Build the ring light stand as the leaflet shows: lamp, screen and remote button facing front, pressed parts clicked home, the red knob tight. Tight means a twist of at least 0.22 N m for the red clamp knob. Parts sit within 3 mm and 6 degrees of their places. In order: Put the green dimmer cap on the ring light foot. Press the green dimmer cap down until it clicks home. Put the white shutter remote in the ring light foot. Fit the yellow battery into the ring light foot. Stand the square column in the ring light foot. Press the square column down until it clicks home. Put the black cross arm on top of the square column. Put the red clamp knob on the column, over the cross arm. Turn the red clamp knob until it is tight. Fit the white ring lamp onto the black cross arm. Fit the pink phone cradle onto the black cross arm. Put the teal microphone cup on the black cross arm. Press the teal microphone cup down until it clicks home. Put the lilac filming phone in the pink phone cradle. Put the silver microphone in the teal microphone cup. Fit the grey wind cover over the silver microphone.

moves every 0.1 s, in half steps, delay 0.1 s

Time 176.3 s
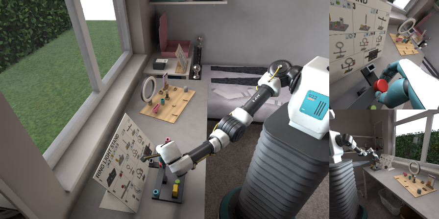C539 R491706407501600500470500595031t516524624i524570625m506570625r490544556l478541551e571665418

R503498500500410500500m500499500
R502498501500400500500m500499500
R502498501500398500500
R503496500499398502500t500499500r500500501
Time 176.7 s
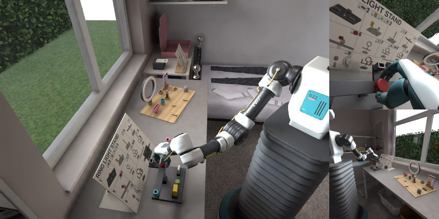C539 R491707407501600500413501549032t516523624i523571625m506571625r490544556l478541551e581684433

R503496500499398502500r500498502l500499501
R503496500500398500500r500498504l501498503
R503496500500398500500m500501500r500500503l501498503
R503496500498398499500r500500503
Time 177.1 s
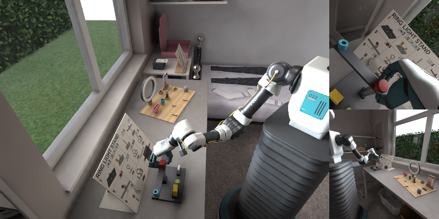C539 R491707407500600501401500484033t516523624i523571625m506570625r490542558l478540552e581688446

R503496500498398499500r500500503l500500502
R503496500498398499500i500501500l500501504
R503496500498398499500
R502494501498398499500r500500502l500500503
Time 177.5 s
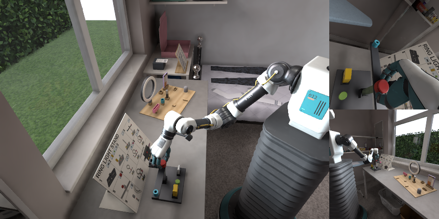C539 R491707407500600501439501421033t516523624i523571625m506571625r490542562l479539555e573682460

R502494501498402499500
R503494500498412499500t499500500r500500502
R504496498498430499500l500500501
R503496500500446500500r500499501
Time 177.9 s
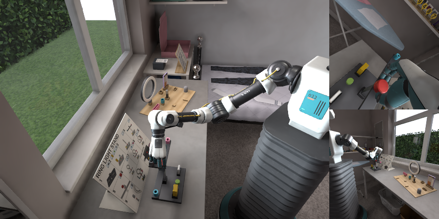C539 R491707407500600500506500400034t515522624i523571625m506571625r490542564l478540558e561670455

R504494501500454500500r500499501
R504494501500458500500
R506496499500470500500r500499501
R506494499500486500500
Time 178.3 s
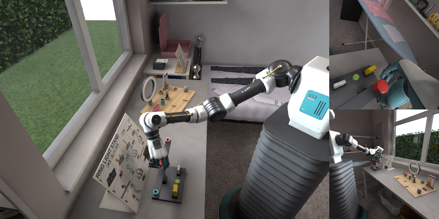C539 R491707407501600500541500409034t515522624i523571625m506571625r490541565l478540559e555657444

hold
hold
R504496501
hold
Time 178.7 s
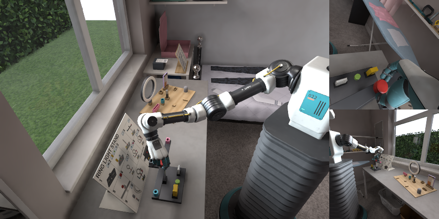C539 R491706407501600500547499412034t515522624i523571625m506571625r490540566l478540559e554653442

Rt500505500i500496500m500495500
hold
Rt500499500
Rt500499500i500496500m500497500
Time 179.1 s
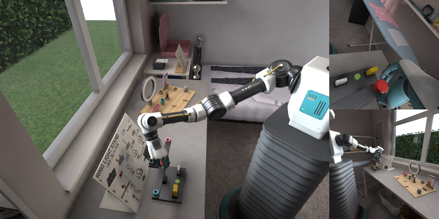C539 R491706407501600500547499412029t515524624i524569625m506568625r490540566l478540559e553652442

Rt501515497i499495499m500494498
Rt504535488i498487496m499486494r500500497l501500498
Rt506549476i497479492m499479490
Rt506546477m499479490r500500497l501501497
R506496499502506501500t505544478i498478492r500500497
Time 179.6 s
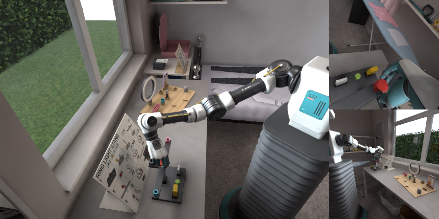C539 R491707407501600500547499412024t515527624i523567625m506566625r490540563l479540557e553652442

R506496499502522501500t505540481i498480493m499480491r500500497l500500498
R506496499500538500500t504534486i498484495m499483493r500500497l500500498
R506496499500544500500t504528490i497488496m499487495r500500497l500500498
R506496499500546500500t504521494i498491498m499490497l500501498
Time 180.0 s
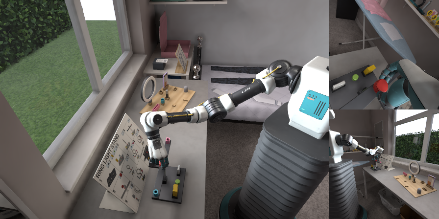C539 R491707407501600500529500404024t514527624i525566625m507566625r490540560l479540555e556660447

R506496499500554500500t504515497i498494499m499493498r500501497l500501498
R506496499500572500500t503512497i499496499m500494498l500501498
R506496499502590501500t503511497m500495498l500501498
R506498499502598501500t503511498i499497499r499501499
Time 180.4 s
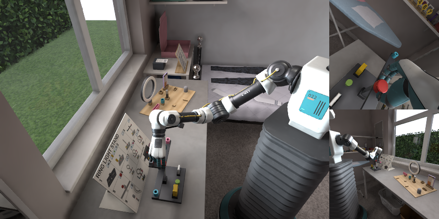C539 R491706407501600500482501402026t513525624i524567625m506566625r490541557l478541552e564673457

R506498499499600502500t504516496i499494498m500493497r499502500
R504496498500604500500t505525493i499489497m500488496
R504496498502608501500t506533487i498484495m499484493
R504496498502610501500m499483493
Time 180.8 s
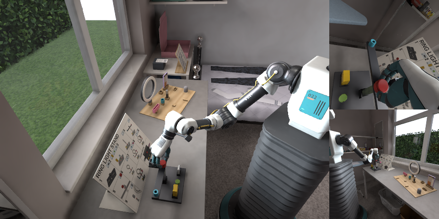C539 R491707408501600499414500449025t513527624i524567625m506567625r490543557l478542551e577686455

R504496498502614501500t506531488r500501499
R502496497503612500500t506530489m500484494
R502496497503612500500t506528490i498485496m500485494
R503496500503612500500t505525492i498487497m500487496
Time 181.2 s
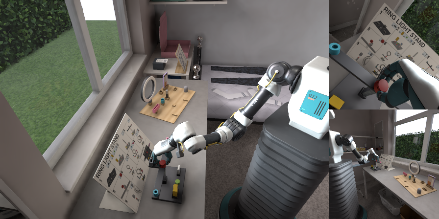C539 R491707407500600499402501519024t514527624i524567625m505567625r490543556l478542551e582687441

R504496498503608500500t505522493i498489497m500488496
R504496498503574500500t504519494i499490497m501490496
R503496500503530500500t503516496i499491498m501491497
R503494500t503515496
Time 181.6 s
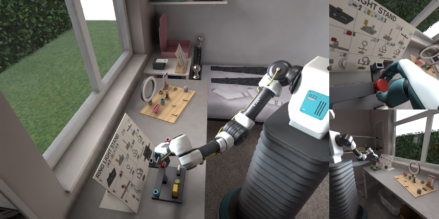C539 R491707407499600499432500574025t515527624i524567625m506567625r490543556l478542551e578678426

R504494498501500498500t503518495i498490498m500490497
R502496497501502498500t503519495
R502496497501518498500i498490497
R504496498500540500500
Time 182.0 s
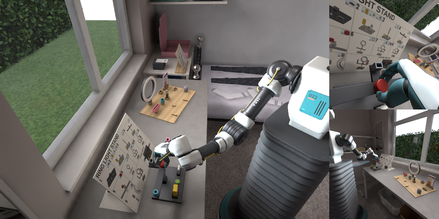C539 R491706407500600500437500578026t515526624i524567626m507567626r490543556l478542551e577676424

R504496498500554500500
R504496498500554500500
R503496500500536500500
R503496500500516500500
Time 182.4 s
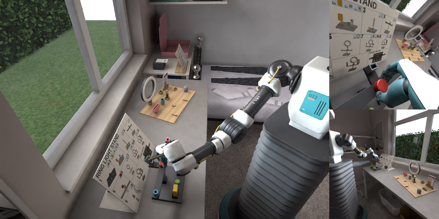C539 R491707407500600500467500594026t515526624i523567625m507567626r490543556l478542551e572667419

hold
hold
R504496498498484499500t503517496i499491498m499491497
R504496498498466499500t501507499i500496499m500496499
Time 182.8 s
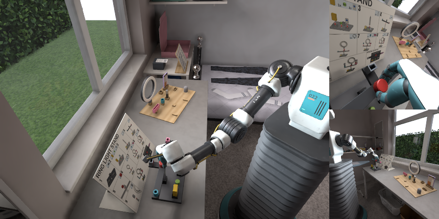C539 R491707407500600500468500595026t515526624i523567625m507567626r490543556l478542551e571666419

R503496500500442500500t499499500i500501500m500501500
R501496498500424500500t499497500i500503500m501503500
R502498497500414500500t499496500i500504500m500504500
R503498500500412500500
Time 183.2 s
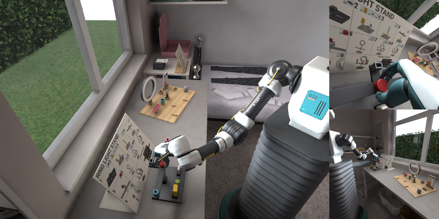C539 R491706407501600500429501570031t515524625i524570626m506569626r490543556l478542551e577676424

R504496501499414502500i500501500
R503496502499414502500
R503496500500414500500m500501500r500500501
R503496500500420500500r500499502l500499501
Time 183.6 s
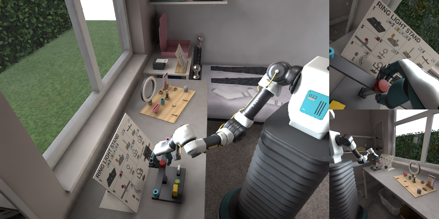C539 R491707407501600500400501505035t515521625i524572625m506571626r490543556l478542551e582687441

R503496500499450502500
Rl500500501
Rl500500501
hold
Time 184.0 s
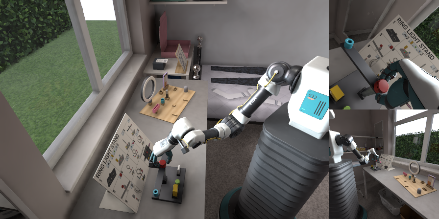C539 R491706407500600500402500483035t515521625i524572625m506572626r490542558l478541552e581688446

Rt500507500i500495500m500494500r500498508l501498507
hold
Ri500494500
Rt501511497i499496499m500495497r500500501
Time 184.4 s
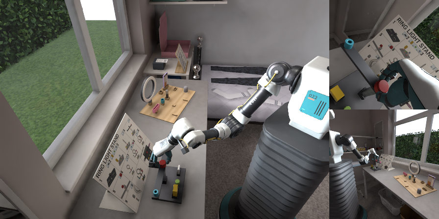C539 R491706407500600500401500483028t515525625i524568626m506569626r490540565l478539558e581688446

R504496501500506500500t502523492i498491497m500489495r500500497l500500498
R504496501500530500500t503526491i498490497m499488495l501500497
R503496500500558500500t502517495i499493498m499491497r500500497
R503496500503574500500t502520494i499491497m499489496r500500497l501501498
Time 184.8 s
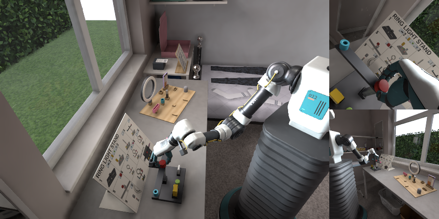C539 R491707407500600499400500498025t515527624i524567625m506569625r490540563l479539557e582688444

R502496501503576500500l501501498
R502496501500574500500r500500497l500500498
R503494502500568500500t502521493m500488496l500500498
R504494501502544501500t502523492i498490497r500501497l500500498
